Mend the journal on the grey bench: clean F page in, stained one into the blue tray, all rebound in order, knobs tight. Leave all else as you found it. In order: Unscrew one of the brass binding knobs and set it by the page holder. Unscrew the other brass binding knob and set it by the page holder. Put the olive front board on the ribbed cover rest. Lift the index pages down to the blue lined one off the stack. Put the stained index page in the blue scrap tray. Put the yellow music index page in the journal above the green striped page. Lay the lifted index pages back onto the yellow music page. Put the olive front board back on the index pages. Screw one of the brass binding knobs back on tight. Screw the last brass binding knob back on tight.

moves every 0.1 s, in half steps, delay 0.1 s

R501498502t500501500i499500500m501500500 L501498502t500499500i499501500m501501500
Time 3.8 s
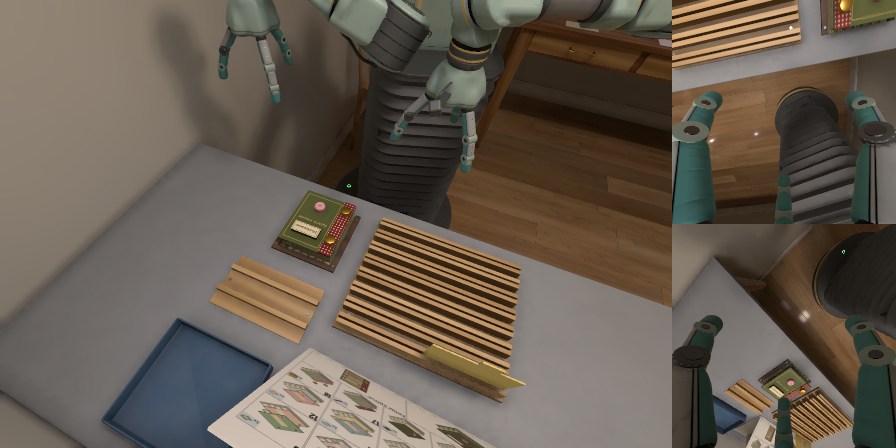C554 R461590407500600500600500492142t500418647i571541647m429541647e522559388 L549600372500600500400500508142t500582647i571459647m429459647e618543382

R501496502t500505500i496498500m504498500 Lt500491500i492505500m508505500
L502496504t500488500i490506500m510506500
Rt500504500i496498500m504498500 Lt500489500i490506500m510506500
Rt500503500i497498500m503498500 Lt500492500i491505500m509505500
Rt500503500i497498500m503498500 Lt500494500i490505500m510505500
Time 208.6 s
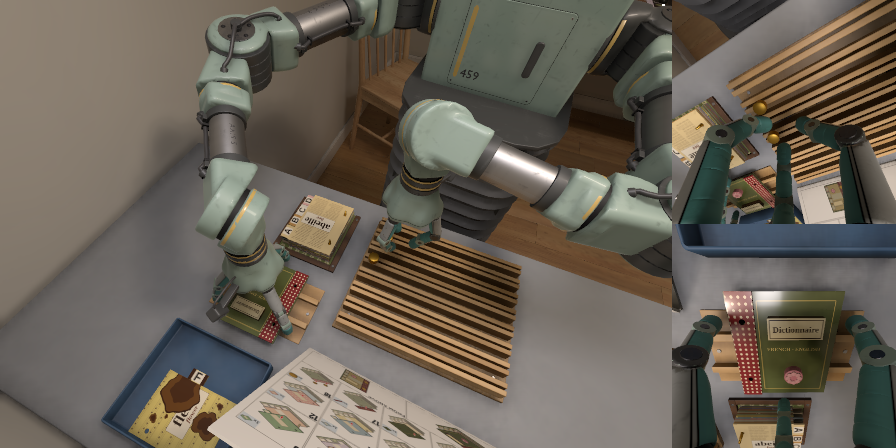C554 R467639309500600500441500581142t500418646i571541646m429541646e462564378 L530623330500600500593500463032t500524647i521488646m480488647e593569300

R504510503
hold
hold
hold
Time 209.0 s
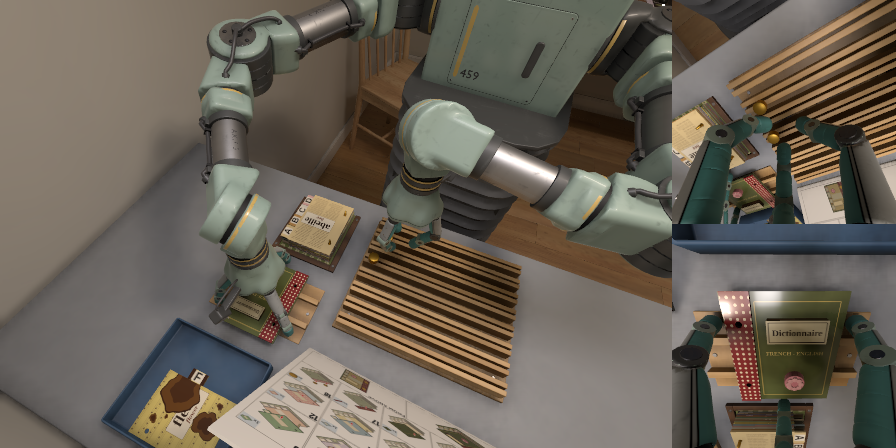C554 R467641309500600500441500581142t500418646i571541646m429541646e462566378 L530623330500600500593500463032t500524647i521488646m480488647e593569300

Rt500509500i492496500m508495500
Rt500513500i489494500m511494500
Rt500512500i490494500m510494500
Rt500503501i499499501m500500501
Rt500501502i494495503m504497503
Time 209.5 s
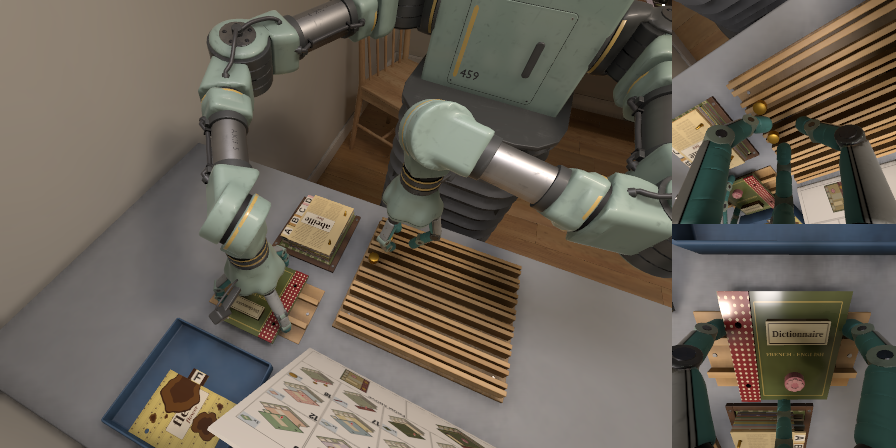C554 R467641309500600500441500581133t500426646i565538645m436537646e462566378 L530623330500600500593500463032t500524647i521488646m480488647e593569300

Rt500502502i492494504m506496503
Rt500505502i490493503m509495502
Rt500507501i492495502
Rm507497501
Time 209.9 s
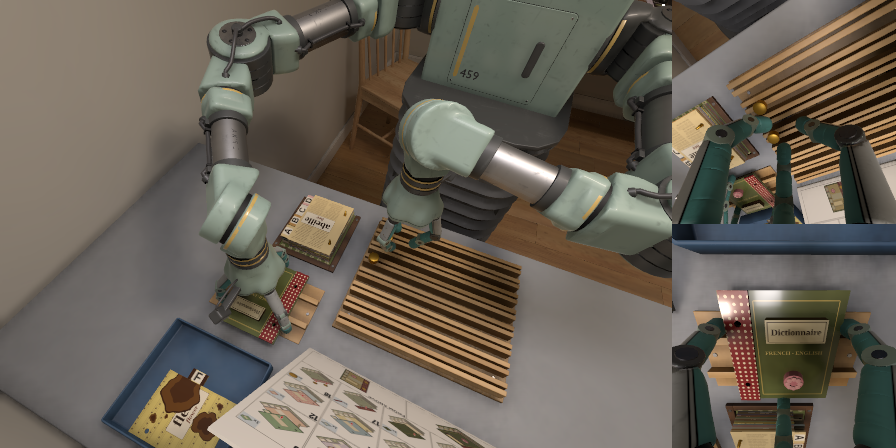C554 R467641309500600500441500581132t500424647i564537647m437536648e462566378 L530623330500600500593500463032t500524647i521488646m480488647e593569300

hold
Ri493494502
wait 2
R503492501
R503488501499500498500
R503482501
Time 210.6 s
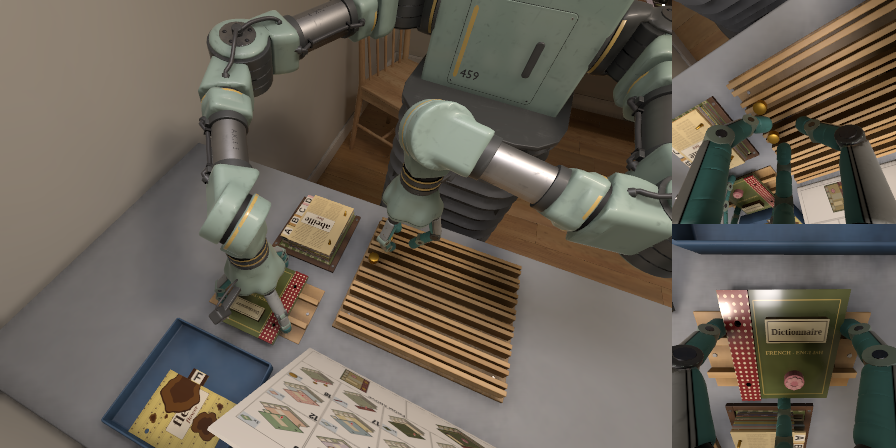C554 R467641309500600500441500581132t500425647i564537647m438536647e462566378 L530623330500600500593500463032t500524647i521488646m480488647e593569300

R501476502
R502468504
R504470503
R504480503i493493502m505496501
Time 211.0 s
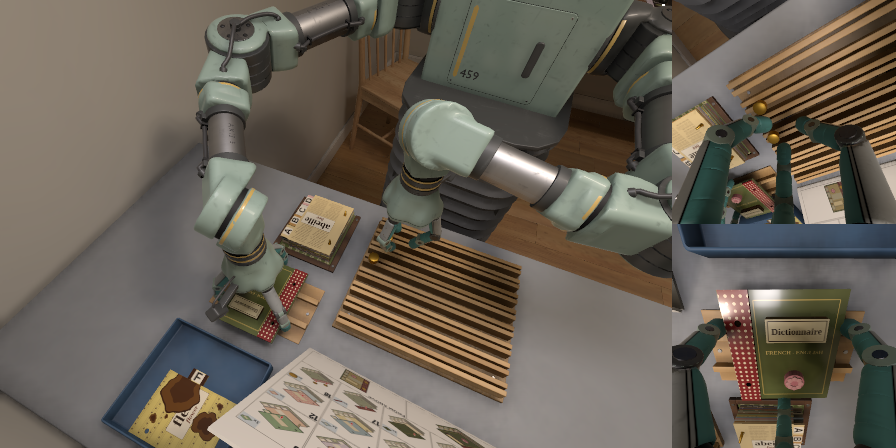C554 R467637309501600500441500581132t500425647i564537647m438536647e462564379 L530623330500600500593500463032t500524647i521488646m480488647e593569300

R503490501
hold
hold
hold
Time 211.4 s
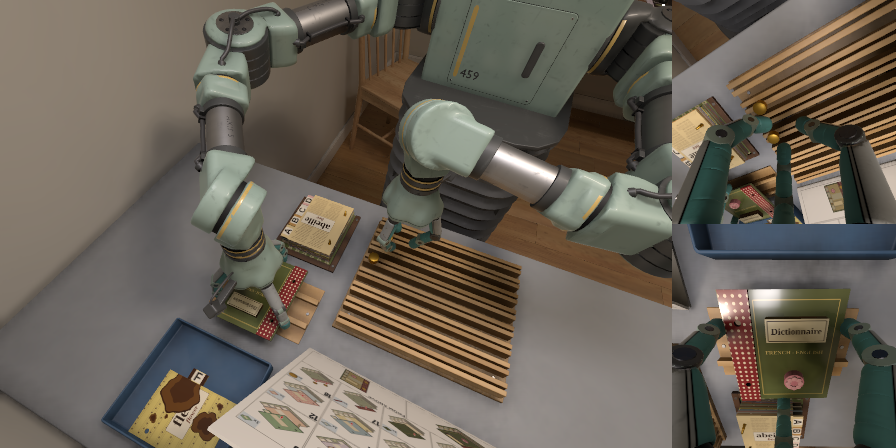C554 R467635309501600500441500581132t500425646i565537647m438536647e461562379 L530623330500600500593500463032t500524647i521488646m480488647e593569300

R508472511
R517452523
R528450544
R538470563
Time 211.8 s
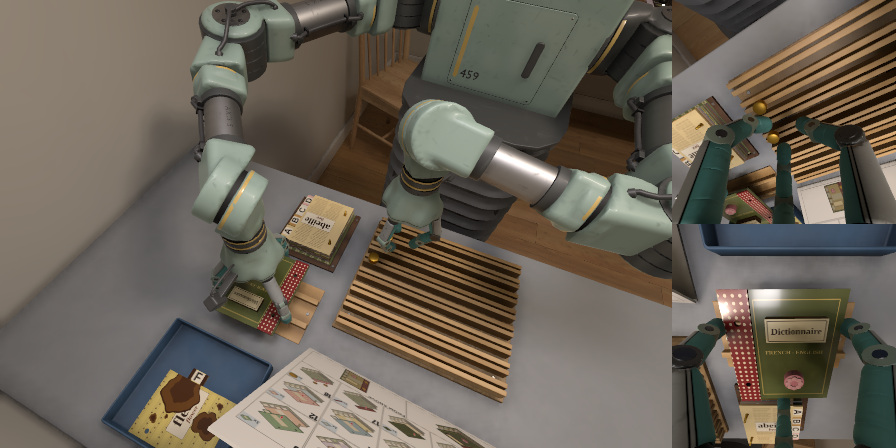C554 R468631311500600500441500581132t500425646i565537647m438536647e460560380 L530623330500600500593500463032t500524647i521488646m480488647e593569300

R544488574501500502500
R548492577
R548494577t501507502m504497501
R548494577
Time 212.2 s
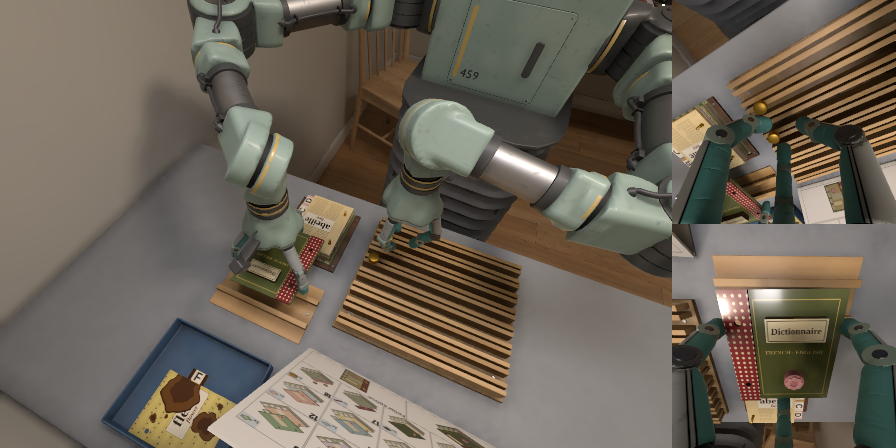C554 R475628324499600500441500581132t500424646i565537647m438536647e455557389 L530623330500600500593500463032t500524647i521488646m480488647e593569300

R548494577
R548494577
R548496577
R547498575500502500500
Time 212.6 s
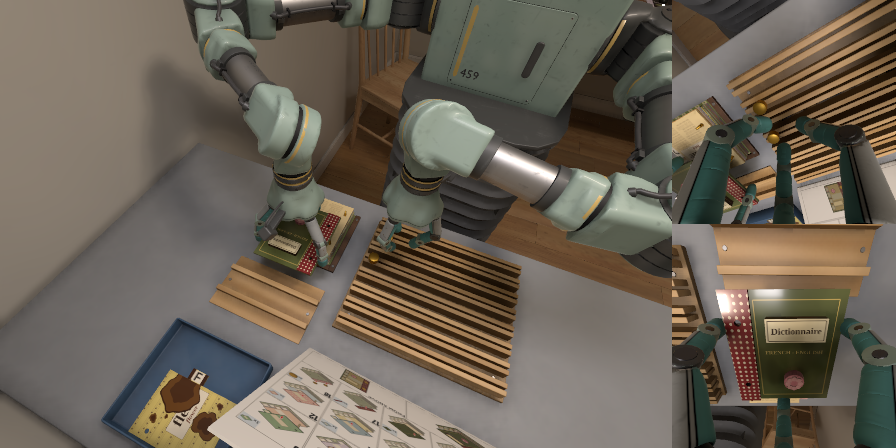C554 R484628337500600500441500581132t500424647i565537647m437536647e451557397 L530623330500600500593500463032t500524647i521488646m480488647e593569300

R543508568
R538518559
R525518539
L503498501
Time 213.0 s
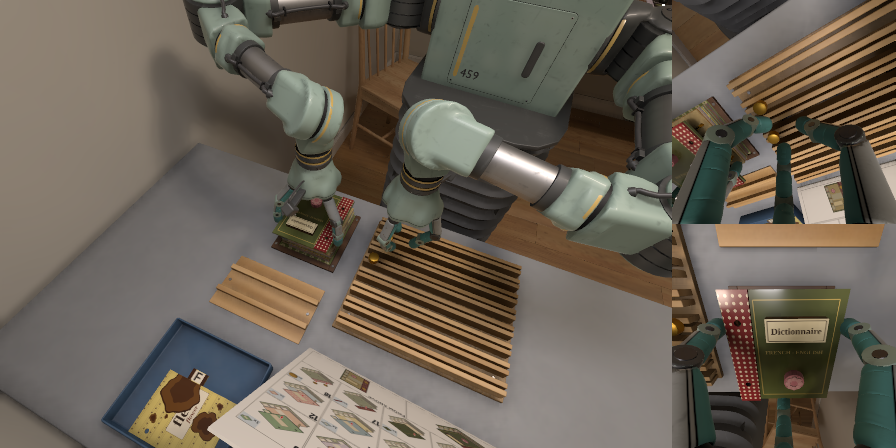C554 R490630349499600499442500581132t500424647i565537647m437536647e448559403 L530623330500600500593500463032t500524647i521488646m480488647e593569300

hold
Rt501507502i493493502m503497501
hold
hold
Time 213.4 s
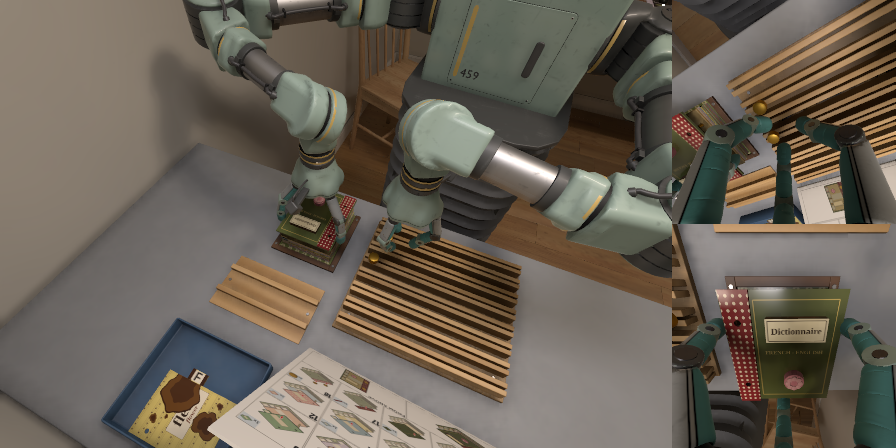C554 R491631350500600500442500581132t500424647i565537647m437536647e448560404 L530623330500600500593500463032t500524647i521488646m480488647e593569300

R504498500
R504502498
R504504498
R502504499
R503504501
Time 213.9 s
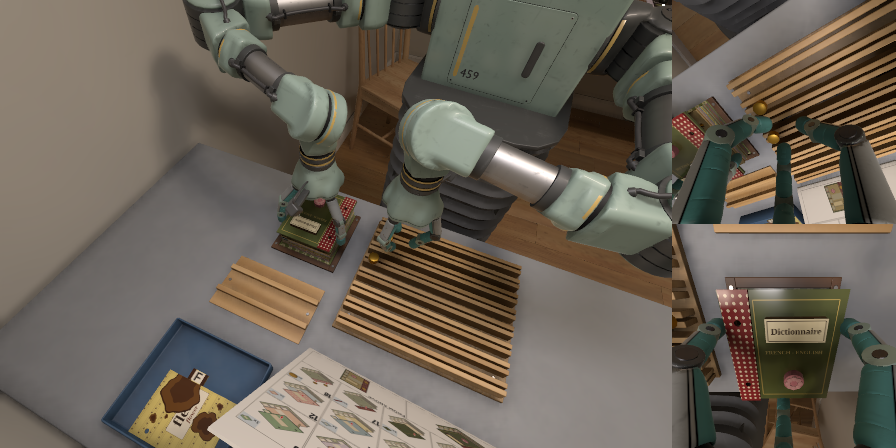C554 R491632349500600500442500581132t500424647i565537647m437536647e448560403 L530623330500600500593500463032t500524647i521488646m480488647e593569300

R504504503
R504504503
R503504501
R503504501
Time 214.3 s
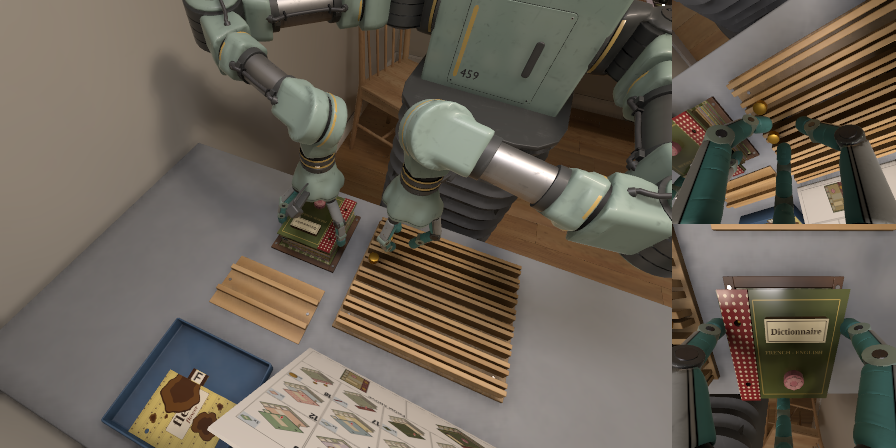C554 R491633350500600500442500581132t500424647i565537647m437536647e448561403 L530623330500600500593500463032t500524647i521488646m480488647e593569300

hold
R503500501
hold
hold
hold
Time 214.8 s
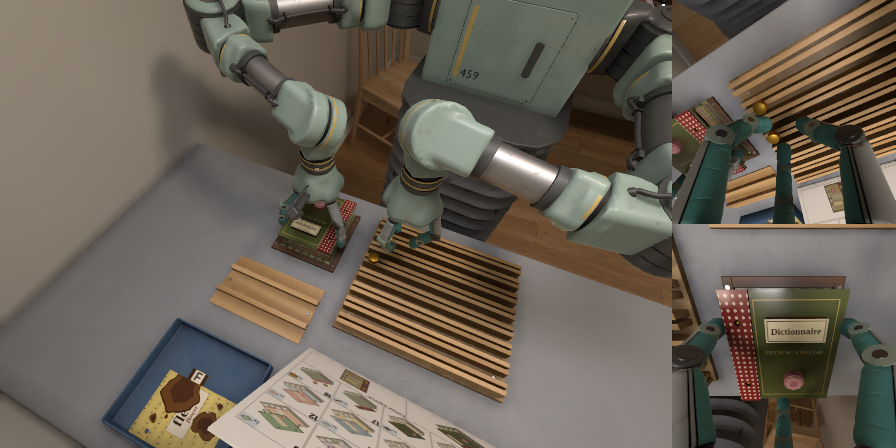C554 R491634350500600500442500581132t500424647i565537647m437536647e448562403 L530623330500600500593500463032t500524647i521488646m480488647e593569300

R503500501
R503504501
R503506501
R503506501
R503504501
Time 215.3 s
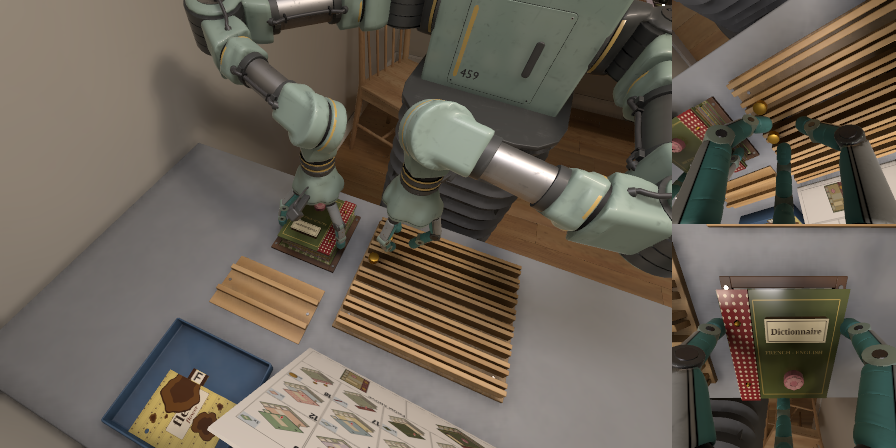C554 R491635350500600500442500581132t500424647i565537647m437536647e448562403 L530623330500600500593500463032t500524647i521488646m480488647e593569300

R503504501
hold
Rt501505501i495495502m502498501
Rt500502500i498498500m501499500
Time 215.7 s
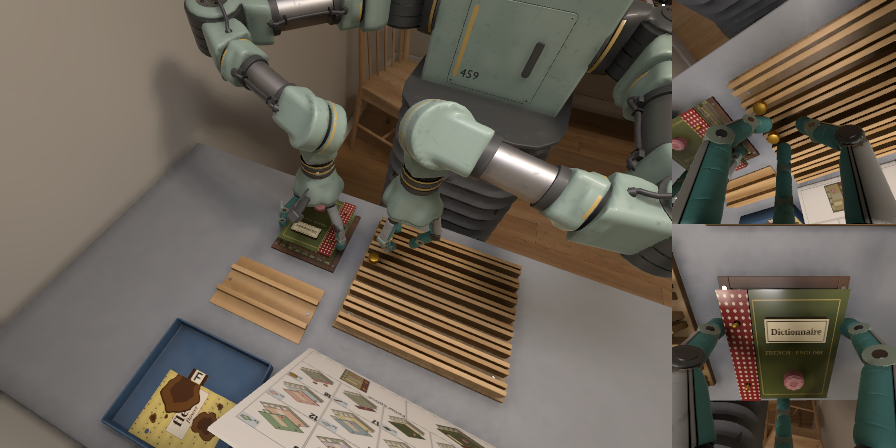C554 R491636349500600500442500581133t500424647i565537647m436536647e448563403 L530623330500600500593500463032t500524647i521488646m480488647e593569300

Rt500499500i501500500m499500500
Rt500498500i502501500m498501500
Rt500497500i503502500m497502500
Rt500496500i504502500m496502500
Rt500496500i503502500m495504500
Ri502502500m496503500
Ri501501500
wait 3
R503490501 L496508522
R503480501 L489520542
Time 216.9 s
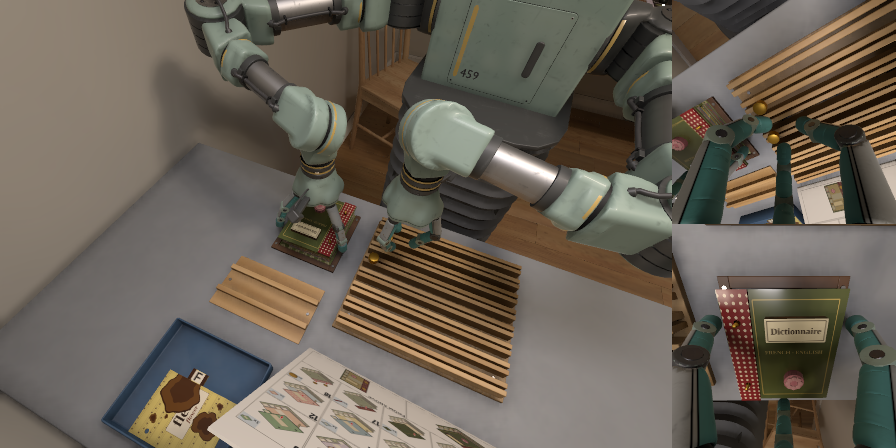C554 R491636350500600500442500581142t500418646i571541646m429541647e448563403 L530623330500600500593500463032t500524647i521488646m480488647e593569300

R503468501 L485536553
R501458502t500505500i496498500m504498500 L486542546t500497500i497502501m502501500
R501442502t500506500i495497500 L494540531t500497499i497502499m504502498
R501432502m504498500 L499530514t500493497i493504497m509505496
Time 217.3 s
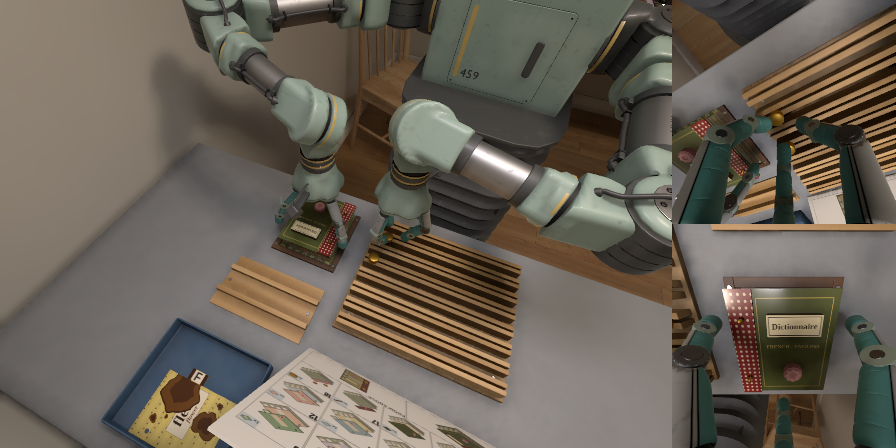C554 R491632350500600500442500581142t500419647i570540647m430540647e448560403 L527629337500600500593500463031t500523647i521488646m480488647e588573302

R497438504496496497500t500504500i496498500m503498500 L504522503t500498499i498501499m502501499
R497454506494492492500t500503500i496498500m504498500 L504516500t500496498i495503498m505503498
R493474508491490487500t500503500i496498500 L503510501t500499502i499500502m500500502
R494484506487488484500t500503500i496498500m503498500 Li499501502m496498502
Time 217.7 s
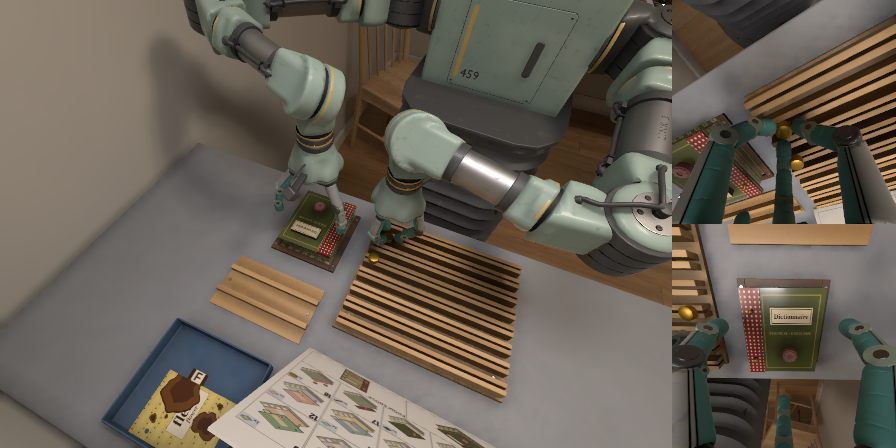C554 R491622350501600498440502580133t500425647i564537647m435537647e447555406 L527634339500600500593500463020t500519645i516491645m485491645e587577304

R494490506486488482500t500503500i496498500m503498500 Lt500499502i504498502
R496492505485486481500t500503500i496498500m503498500 Lt500499499i498501499m502501499
R497492506485486481500t500503500i496498500m503498500 Lt500493497i491505496m510506496
R496492505485486481500t500503500i496498500m503499500 Lt500490495i485508493m516509493
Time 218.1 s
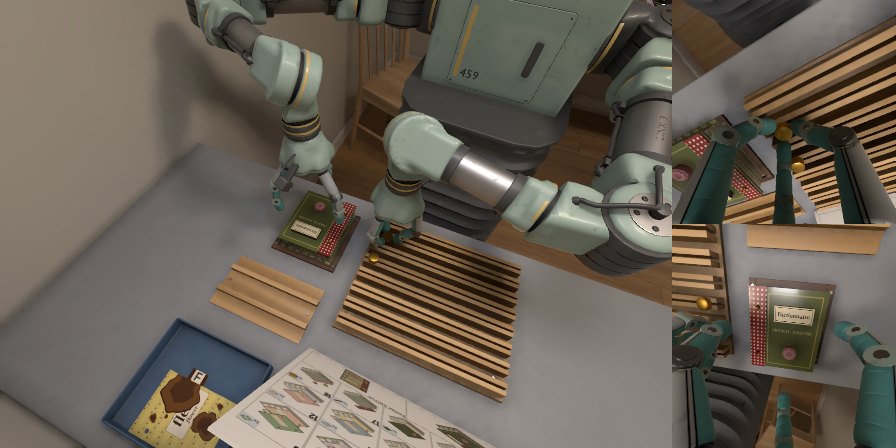C554 R489620351512599490435515575123t500429647i559534647m439535647e445557415 L527634339500600500593500463022t500517647i517491647m483490646e587577304

R496492505484486483500t500503500i496498500m503499500 L503490501
R494494506486486482500t500503500i496497500m503498500 L503480501
R494492506486488482500t500503500i496497500m503498500 L502468499
R494494506485488481500t500503500i496497500m503498500 L503462501
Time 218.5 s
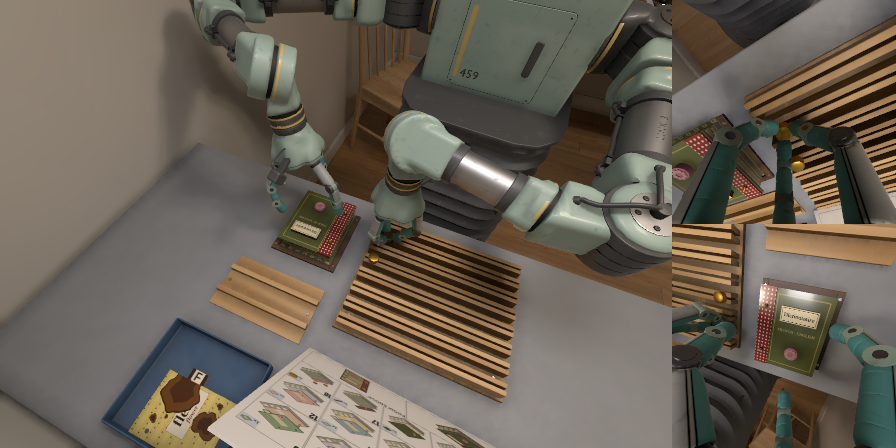C554 R489619351524596483431529567115t500433647i555532647m443533647e443560424 L527633339500600500593500463015t500516646i514492646m486492645e587577304

R494492506483486482500t500503500i496498500m503498500 L503468501i489507494
R494494506483486482500t500504500i496498500m503498500
R494492506485486481500t500504500i496498500m503498500 L503494501502500499500
R494494506485486481500t500504500i496498500m503498500
